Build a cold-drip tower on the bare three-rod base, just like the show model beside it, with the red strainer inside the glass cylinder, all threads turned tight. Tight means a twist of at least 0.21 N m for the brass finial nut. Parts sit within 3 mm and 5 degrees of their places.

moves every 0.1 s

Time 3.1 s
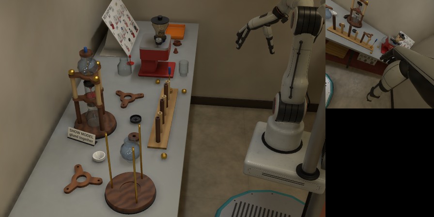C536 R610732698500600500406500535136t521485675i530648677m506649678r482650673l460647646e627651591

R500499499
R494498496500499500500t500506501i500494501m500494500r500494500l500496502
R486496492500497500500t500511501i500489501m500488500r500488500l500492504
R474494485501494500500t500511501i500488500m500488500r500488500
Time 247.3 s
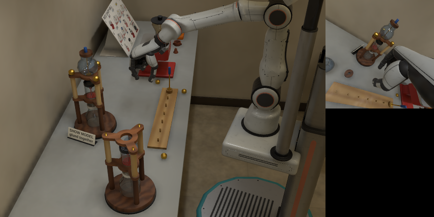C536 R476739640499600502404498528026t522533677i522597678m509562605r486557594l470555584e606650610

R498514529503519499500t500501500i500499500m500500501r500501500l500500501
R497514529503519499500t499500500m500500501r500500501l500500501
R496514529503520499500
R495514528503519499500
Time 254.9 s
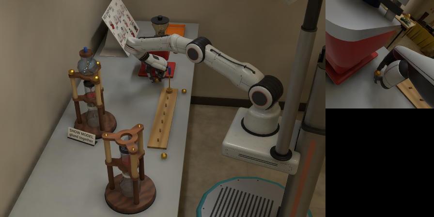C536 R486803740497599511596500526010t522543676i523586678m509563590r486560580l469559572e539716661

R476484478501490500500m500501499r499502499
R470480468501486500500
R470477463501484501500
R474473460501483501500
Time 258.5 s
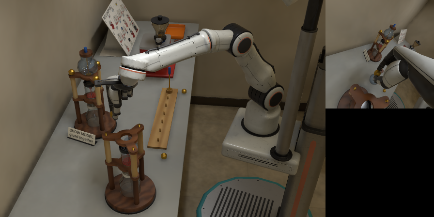C536 R453726557489599496466500594010t523543676i523586678m510564589r485561579l469559572e565665584

R488493450499496500500
R489496455499496500500
R490498464499497500500
R493502478499498500500t500510498
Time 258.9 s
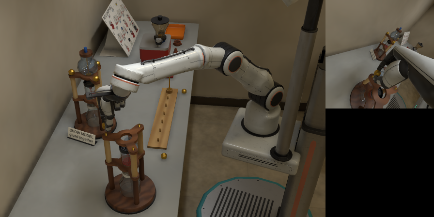C536 R449724536490599496461500592010t523543676i523586678m510564589r485561579l469559572e556678572

R496506490
R499504498
hold
hold
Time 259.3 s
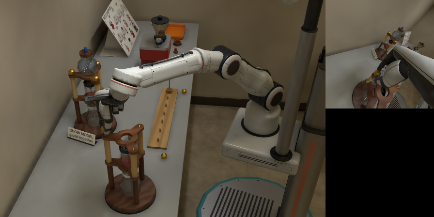C536 R448726534490599495460501592010t522544677i523586678m510564589r485561579l469559572e554680570

R501499501500499500500
hold
hold
R502500501501500502500
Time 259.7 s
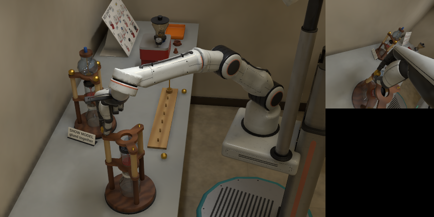C536 R448726534490599495460501591010t522544677i523586678m510564589r485561579l469559572e554680570

R503502502503500503500
R504504501503500502500
R503504501502500501500
R502505501
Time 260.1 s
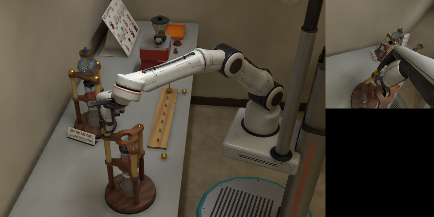C536 R448728535487599499460496591010t522544677i523586678m510564589r485561579l469559572e556678570

R501505501
R501505501
R501503501
R501499501
hold
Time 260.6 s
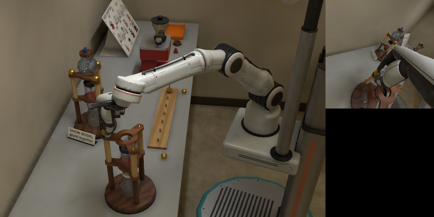C536 R448730535487599499460496591010t522544677i523586678m510564589r485561579l469559572e556678570

R501499501
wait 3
R499498501502500497500
R498498500503500494500
R498498500503501493500
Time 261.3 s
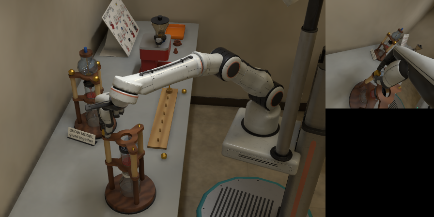C536 R448730535490600500460496591010t522543677i523586678m510564589r485561579l469559572e553683568

R499498500503501494500
R500499500502500496500
hold
hold
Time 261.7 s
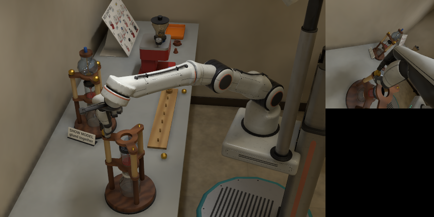C536 R448730535498600504460496592010t521544677i522586678m510564589r485561579l469559572e548691565

Rt501510498m500500501r500500501l500500501
Rt500500499i500501499m500500502r500499502l500499502
Rt499495500i500505500m500499504r500499503l501499503
Rt495496500i505504500m500499504r500499503
Rt488500500i511500500m500500503r500500503l501500502
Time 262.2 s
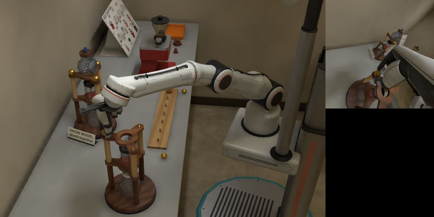C536 R448729535498600504460496591015t520540676i524590678m510563593r485560583l469558575e548692564

Rt484506500i515494500m500500503r500500502l501500502
Rt486509500i513491500r500500502
Rt494509500i506491500m500500502l500499502
Rt503510500i499491499r500499501
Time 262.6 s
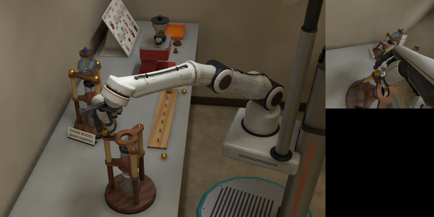C536 R448729535498600504460496591003t502548677i541582678m510563596r486560585l469558577e548692564

Rt508511499i494489497m500500501r500499501
Rt510507500i494492498m500500501r500500501l501500501
R501499502r500500501
Rt510506499i495494497m500500501
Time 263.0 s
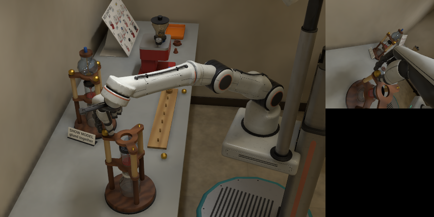C536 R448729535498600504460496591000t506550677i537579678m510563597r486559587l469557579e548692564

Rt511506498i494494497
Rt512507498i493494497
Rt513507497i493494496m500500501r500500501
Rt513509497i493493496
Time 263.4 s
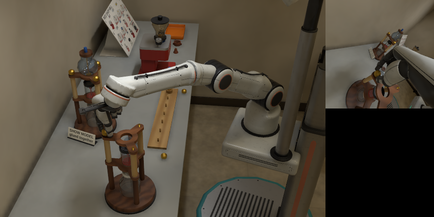C536 R448730535498600504460496591007t512545677i530583678m510563598r486559587l469557579e548691565

Rt513510497i494492497
Rt512512497i496491497
Rt507501499i497501500
Rt504498499i498503500
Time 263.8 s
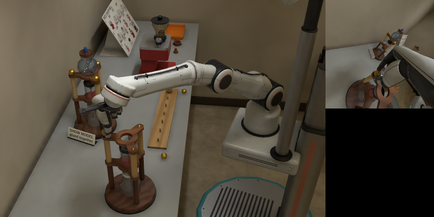C536 R448730535498600504460496591011t521542677i523586678m510563599r486559588l469557579e548691565

Rt502496499i499505500
Rt498497500i501504500
Rt491500500i508501500l501500501
Rt484505500i515496500
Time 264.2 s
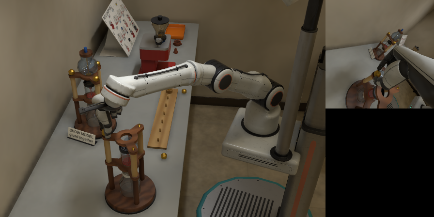C536 R448729535498600504460496591017t519539676i525590678m510563599r486559588l469557579e548692565

Rt482509500i516492500
Rt489510500i510491500
Rt499510500i502491499
Rt506511499i495490497
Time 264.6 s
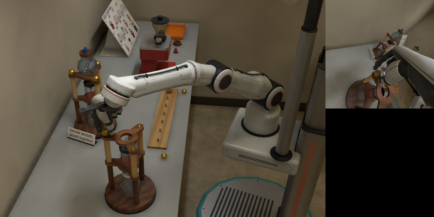C536 R448730535498600504460496591001t503550677i541580678m510563599r486559588l470557580e548692565

Rt509511499i493489497
Rt510507500i495493498
Rt511506500i496493498
Rt512506499i495494497
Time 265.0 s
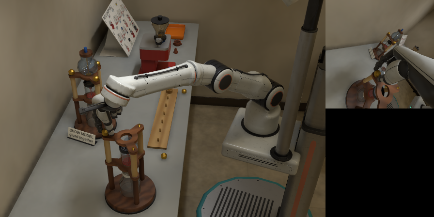C536 R448729535498600504460496591000t505550677i537579678m510563599r486559588l470557580e548692565

Rt513506498i494494497
Rt514507497i493494496
Rt514508497i492493496
Rt515510497i493492496
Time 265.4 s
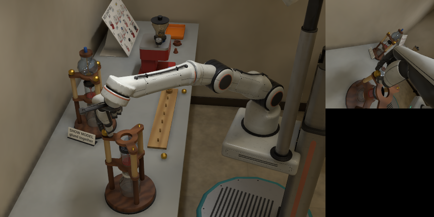C536 R448730535498600504460496591007t510545677i531583678m510563599r486559588l470557580e548691565

Rt513511497i494490497
Rt510512497
Rt505499500i498502500
Rt503496500i500505500
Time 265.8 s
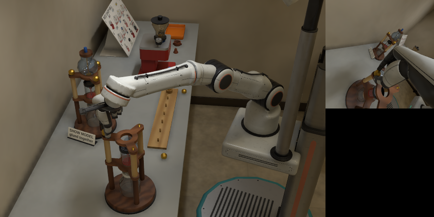C536 R448730535498600504460496591011t521543677i522586678m510563599r486559588l470557580e548691565

Rt501496500
Rt495498500i505503500
Rt486503500i512498500
Rt482508500i516493500
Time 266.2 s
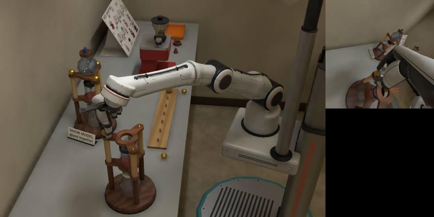C536 R448730535498600504460496591016t516540677i529590678m510563599r486559588l470557580e548692565

Rt485510500i513491500
Rt495509499i505491499
Rt504510499i497490498
Rt509511499i494489497
